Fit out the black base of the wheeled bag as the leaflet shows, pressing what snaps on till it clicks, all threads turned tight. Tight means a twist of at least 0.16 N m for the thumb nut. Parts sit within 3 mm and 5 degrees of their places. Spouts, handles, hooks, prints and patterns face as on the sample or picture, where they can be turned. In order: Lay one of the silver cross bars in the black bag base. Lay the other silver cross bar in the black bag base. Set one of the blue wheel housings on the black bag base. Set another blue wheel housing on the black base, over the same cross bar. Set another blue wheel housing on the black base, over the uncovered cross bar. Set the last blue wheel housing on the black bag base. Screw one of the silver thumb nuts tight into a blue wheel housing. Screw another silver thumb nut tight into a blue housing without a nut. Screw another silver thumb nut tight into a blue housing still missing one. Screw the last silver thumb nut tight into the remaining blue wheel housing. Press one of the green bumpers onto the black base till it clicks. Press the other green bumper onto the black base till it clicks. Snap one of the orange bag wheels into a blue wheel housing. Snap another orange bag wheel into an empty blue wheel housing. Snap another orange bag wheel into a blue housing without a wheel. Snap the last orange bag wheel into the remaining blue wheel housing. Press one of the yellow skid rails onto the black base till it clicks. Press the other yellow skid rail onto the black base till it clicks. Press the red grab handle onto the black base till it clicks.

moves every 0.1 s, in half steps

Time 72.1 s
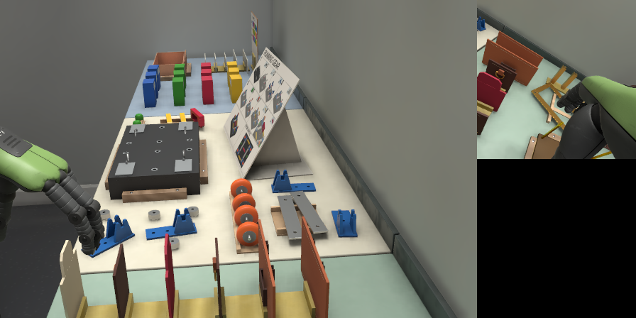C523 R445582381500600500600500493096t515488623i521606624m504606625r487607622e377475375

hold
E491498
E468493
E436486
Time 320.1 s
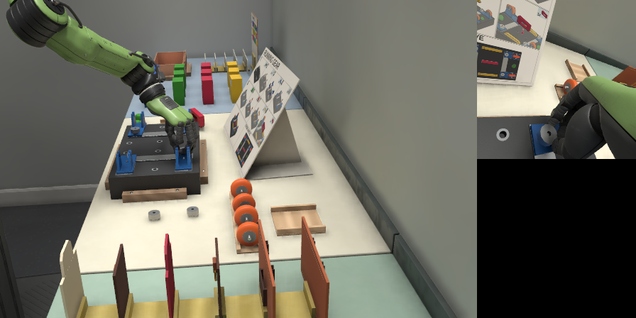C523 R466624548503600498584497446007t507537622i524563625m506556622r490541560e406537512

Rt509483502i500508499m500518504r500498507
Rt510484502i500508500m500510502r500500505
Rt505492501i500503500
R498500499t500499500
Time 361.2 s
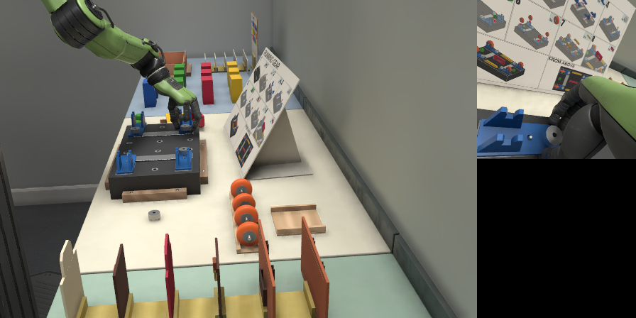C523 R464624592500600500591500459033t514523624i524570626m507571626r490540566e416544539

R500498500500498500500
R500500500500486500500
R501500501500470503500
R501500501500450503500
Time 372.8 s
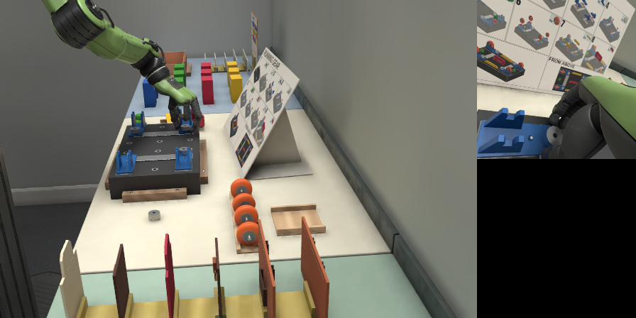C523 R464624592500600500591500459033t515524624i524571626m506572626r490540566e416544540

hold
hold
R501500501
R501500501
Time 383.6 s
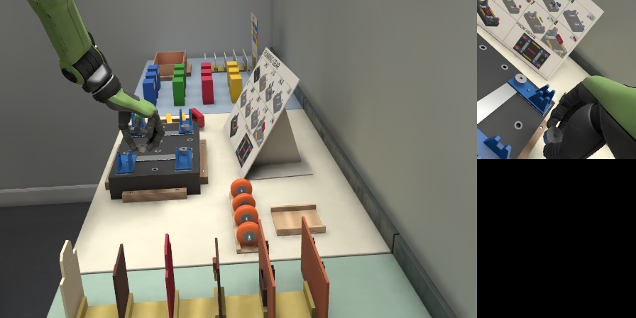C523 R447610523500600498597501525018t515529625i524562625m506563625r490543556e415501477

B500500535
B500500518
hold
hold
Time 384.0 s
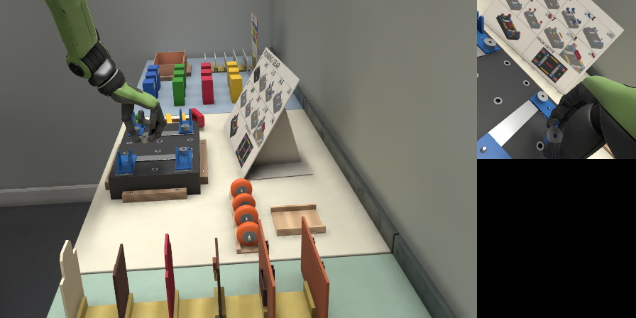C523 R446610534500600498595501532018t515529625i524562625m506563625r490543556e418500485

R500500497
hold
hold
R491496511500496500500t502511497i499495499
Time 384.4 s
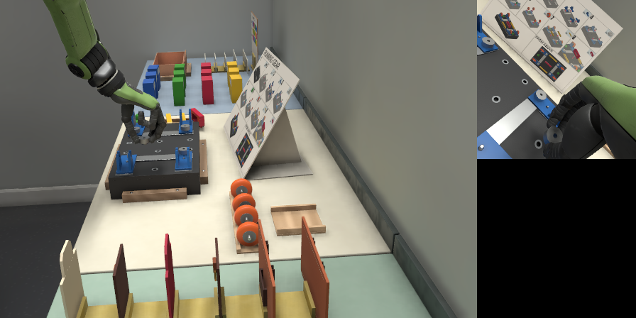C523 R447610533500600498595501531018t515529625i524562625m506563625r490543556e418500485

R479494521499490501500
R461488540500480503500
R449486554500472503500
R453496552500470500500
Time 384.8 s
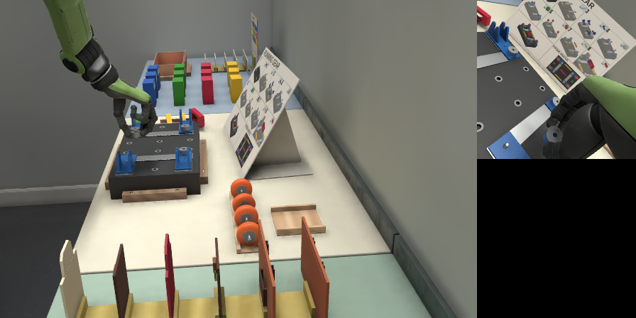C523 R441608539498600497591502541018t515530624i524563626m506563625r490543556e418501486

R466514540501474499500
R479540521504484499500
R487558509506492500500
R488554508
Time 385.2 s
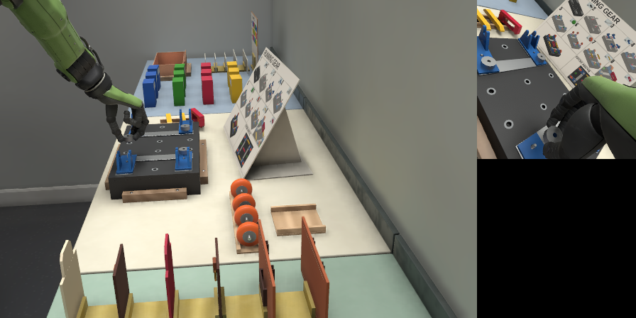C523 R434615546500600499583501555018t515530624i524563626m506563625r490543556e407518477

R490536509503498500500
R494518508t500510497i499493498
hold
hold
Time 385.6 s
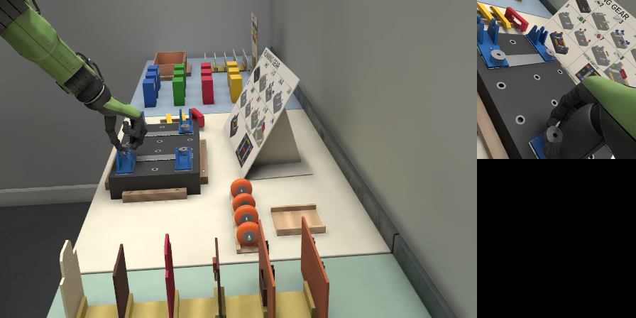C523 R432620548499600501583500556018t515530624i524563626m506563625r490543556e401525477

hold
hold
R501500499501500501500
hold
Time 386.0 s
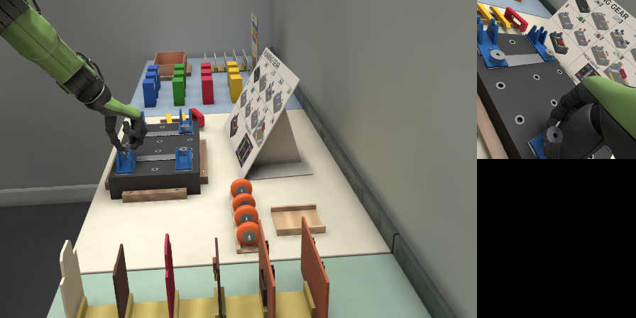C523 R432620548499600501583500556018t515529624i524562626m506563625r490543556e401525476

R500502497501500501500
R500502497501500501500
R500504497501500501500
R501504499
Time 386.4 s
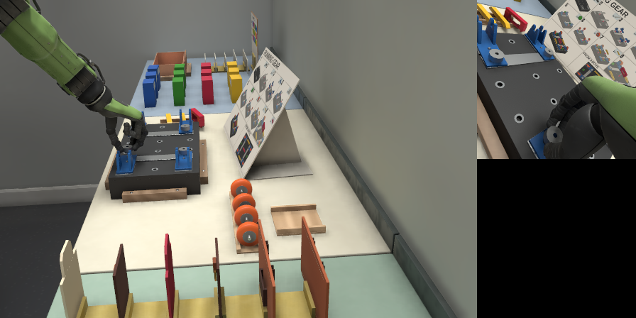C523 R433621547498600502583500556018t515529624i524562626m506563625r490543556e401525476

R500508500
R499510501
R499512501
R500512500
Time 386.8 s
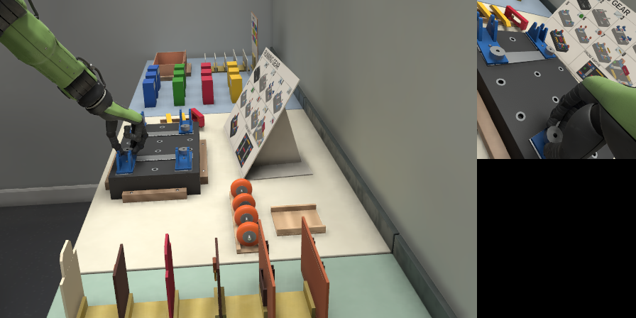C523 R433622547498600502583500556018t515529624i524562626m506563625r490543556e399527476

R500508500
R501504499500500500500
hold
hold
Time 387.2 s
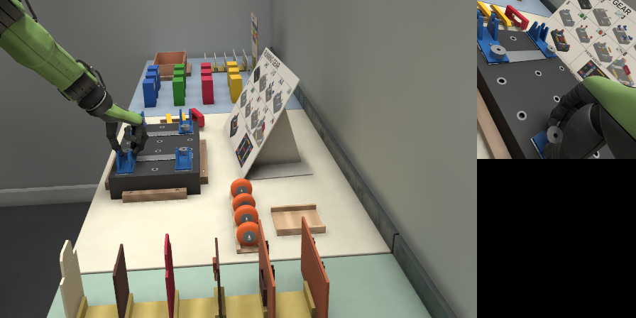C523 R433623547498600503583500556018t515529624i524562626m506563625r490543556e399528476

R500502500497512500500
R500502500493526498500
R500504500494544500500
R501504499497562503500
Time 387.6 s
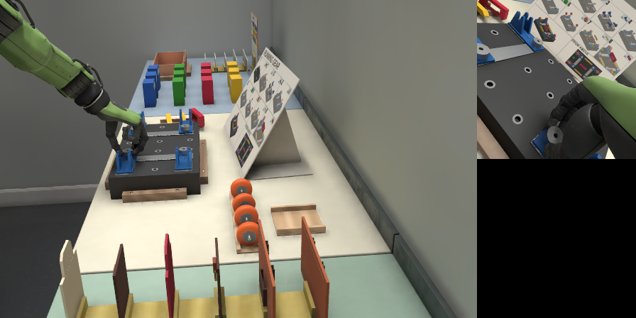C523 R433623547499600500594501535018t514529624i524562626m506563625r490543556e396532478

R501504499499570501500
R501504499499572501500
R501504499500572500500
R501504499499570499500
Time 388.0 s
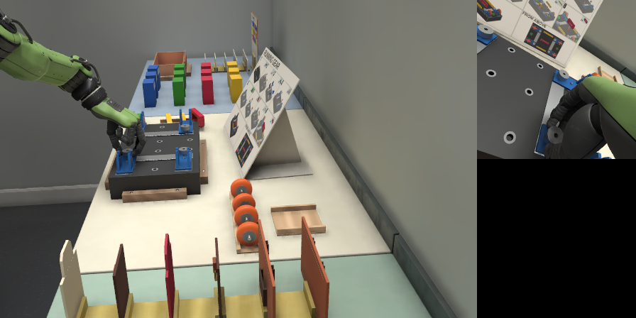C523 R433623547499600501600501490018t514529624i524561625m506563625r490543556e391542484

R500504500499558499500
R500502500499542499500
R501502499499522499500
Rt503510498i499495499
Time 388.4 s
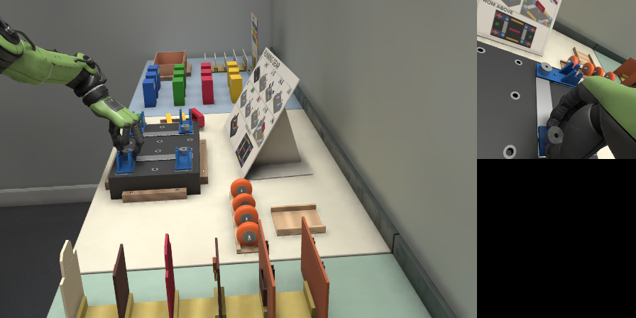C523 R433623547500600500592500460018t513529624i524561625m506563625r490543556e389547491

hold
R500504500500502500500
R500504500
Rt502508498i499496498m500497499
Rt501502500i500499500m500499500
Rt500499500i500501500m500501500
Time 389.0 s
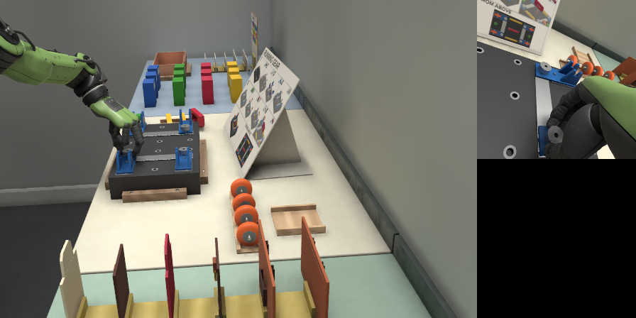C523 R433623547500600501591500459019t514529624i524562626m506564625r490543556e388548491

Rt500498500i500502500m500502500
Rt500497500i500503500m500503500
Rt500496500i500504500m500504500
Rt501493500i500509500m500506500r500498504
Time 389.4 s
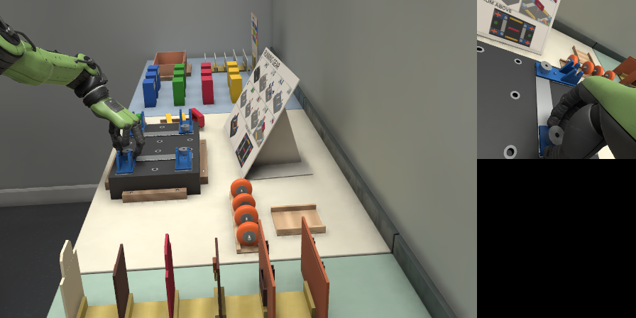C523 R433624547500600500591500459024t514526624i524565626m506566625r490543556e388548491

Rt501496500r500499505
Ri500504499r500499505
Rr500499506
Rm500501500r500499505
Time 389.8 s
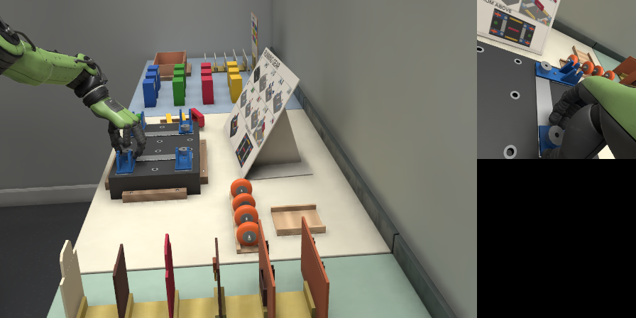C523 R433624547500600500591500459035t515521624i524572625m506572625r490541562e388548491

hold
R501500499
R507496496499500499500r500500501
R514494495497500497500
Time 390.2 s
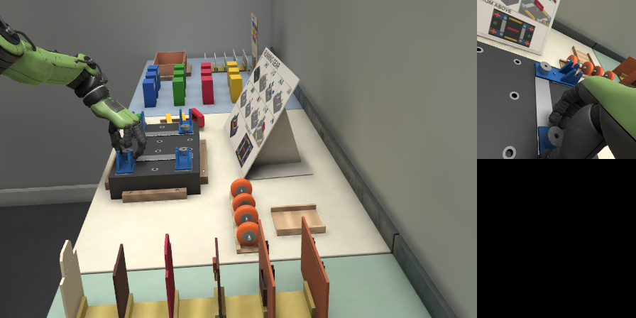C523 R433624547501600500591499459036t515521624i524572625m506572625r490540566e389547491

R521496503497498497500
R526498509500496497500
R529498509500496497500t501503500
R528500502500496497500t501506500
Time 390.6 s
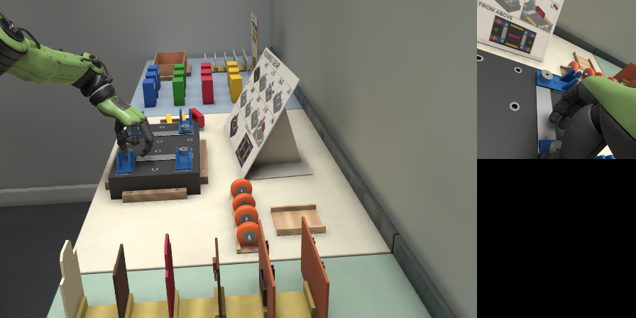C523 R438623548502600500592498461042t515516625i524572625m506572625r490540566e390547493

R527500492497496497500t500508499
R522500483499496496500t500507499
R511498477499496496500t498506499
R502498472500494497500
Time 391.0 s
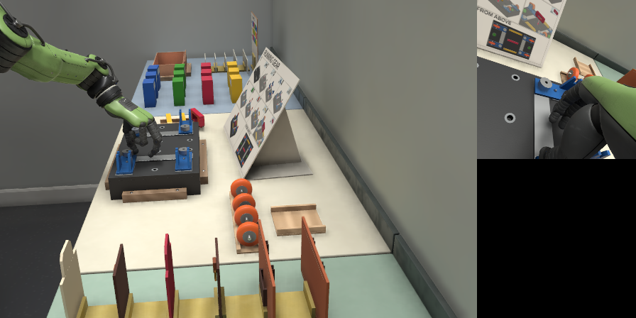C523 R443623546505600499593495464033t518524624i524572625m506572625r490540566e392545492

R493500474t496501500
R483502478500496500500t495498500
R478500487500496503500t496496500
R475500496500494503500t496492501
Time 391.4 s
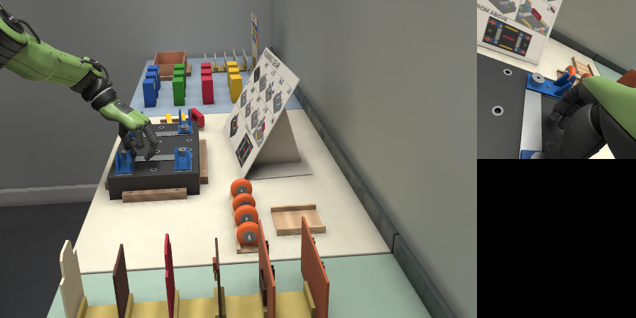C523 R440623541505600499594495466027t515530623i524572625m506572625r490540566e392542487

R474500507501494504500t498490502
R476500518501494504500t500488502
R486500526501496504500t502490501
R495500531500496503500t503493501
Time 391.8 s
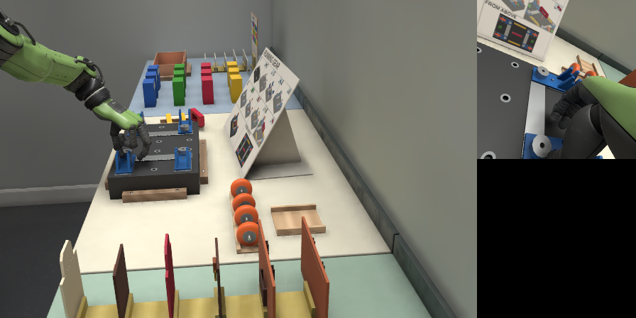C523 R436623543502600499595498470036t510522624i524572625m506572625r490540566e391543487

R507500532501496501500t506496501
R515500526500496500500t507500501
R520500517501496499500t506504500
R524500506500496497500t504507500
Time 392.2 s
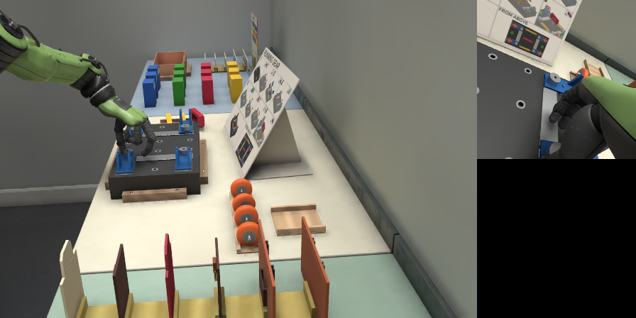C523 R438623549502600500596498473043t516514625i524572625m506572625r490540566e391545491

R524498494499496496500t502507499
R523498487499496496500t500508499
R516500478500496497500t498507499
R504500475500496497500t497505499
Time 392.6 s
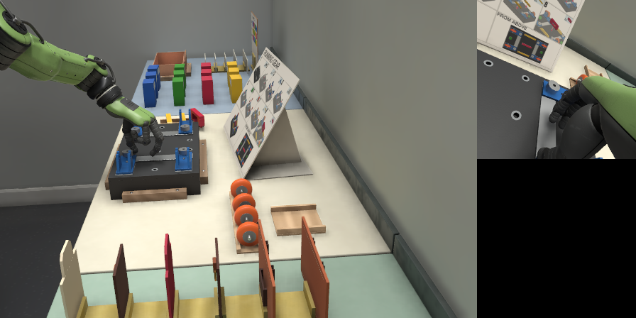C523 R443623548504600499597496476037t520521624i524572625m506572625r490540566e393543490

R495500473500496500500t495503499
R486500475500494500500t494499500
R480500483500494503500t494497501
R473500494500496503500t495494501
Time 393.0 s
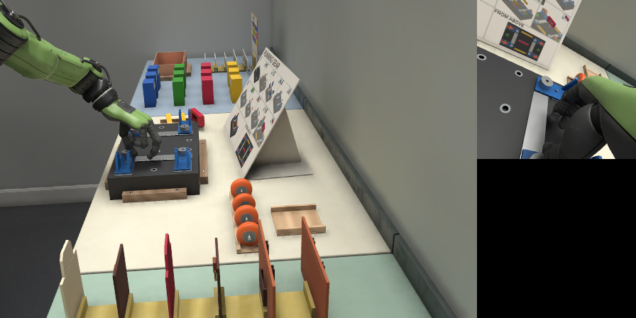C523 R442623543504600500598496479028t517529623i524572625m506572625r490540566e394540485

R471500504501496504500t496491502
R474500515501496504500t499489502
R482500522500496503500t501490501
R491500529500496503500t504492501
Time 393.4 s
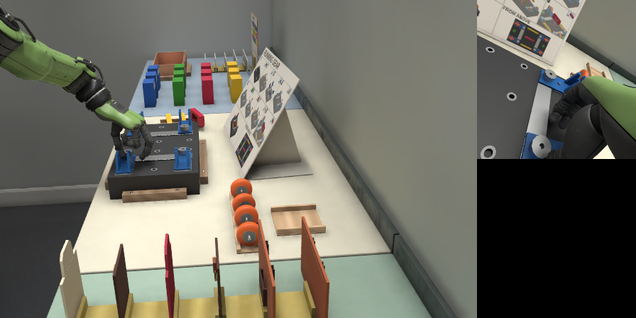C523 R437623543502600500598498482035t509523624i524572625m506572625r490540566e392541485

R502500533501496501500t506495501
R511500530501496501500t508500501
R517500522501496499500t508504500
R523498511500496497500t506508499
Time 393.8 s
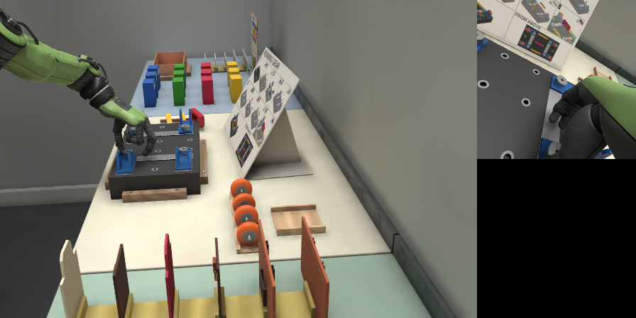C523 R437623549501600500599499485045t514512625i524572625m506572625r490540566e392544488

R526498499500496497500t504509499
R523500490500496497500t500509499
R515500481500494497500t498507499
R509498476t496506500
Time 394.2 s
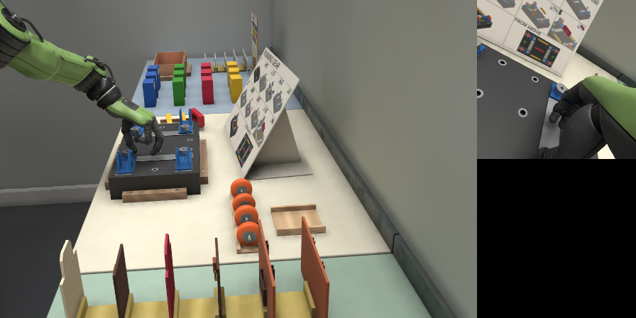C523 R442623549503600500599497488037t520521624i524572625m506572625r490540566e394542488

R499500474499496499500t495503500
R490500474500496500500t494500500
R481500479500494503500t494496500
R475500490500494503500t495494501
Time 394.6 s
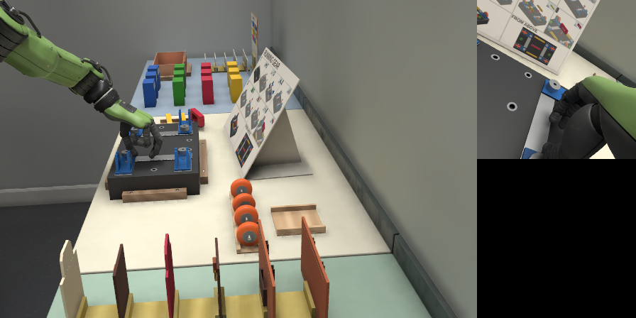C523 R442623544504600500600496491029t517528623i524572625m506572625r490540566e395538484

R474500501501496504500t497492501
R474500513501496504500t499490502
R479500521500496503500t502490501
R486500529500496503500t504492501
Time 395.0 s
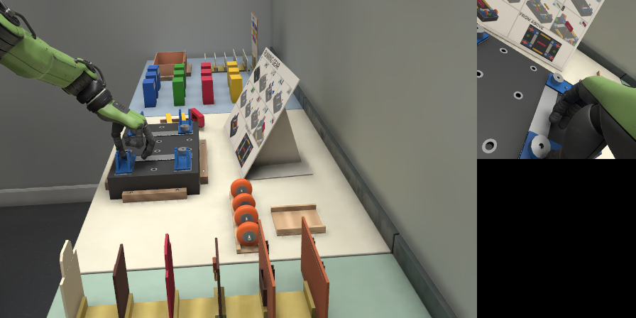C523 R437624544501600500600499495036t509521624i524572625m506572625r490540566e393539483

R497500532501496501500t506495501
R507500532501496499500t508500501
R517500525501496499500t507504500
R523498517500496497500t506507500
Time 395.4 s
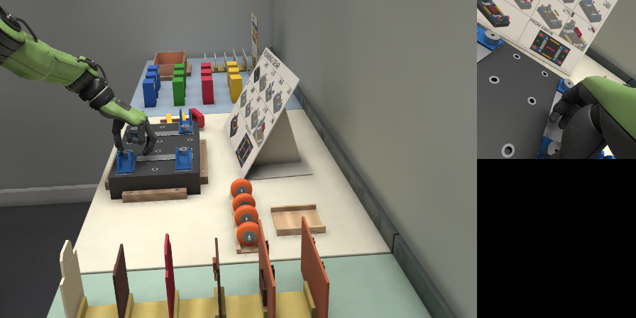C523 R438624550501600500600499498045t515513625i524572625m506572625r490540566e393542486

R525498504500496497500t503509499
R524498494500496497500t500509499
R518500484500496497500t498507499
R511500477500496497500t497505499
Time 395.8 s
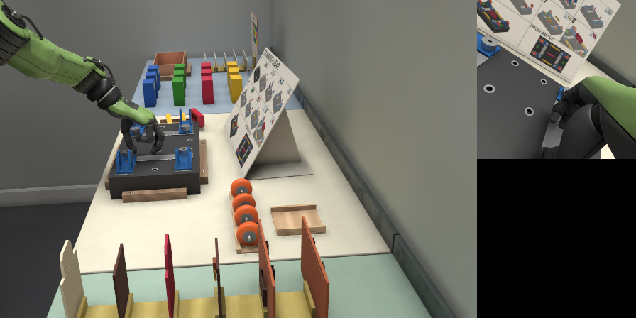C523 R442623549503600500600497501035t520522624i524572625m506572625r490540566e394540487

R503500473500494500500t496502500
R496500471t494499500
R484500476500496503500t494496501
R477500486500496503500t495495501
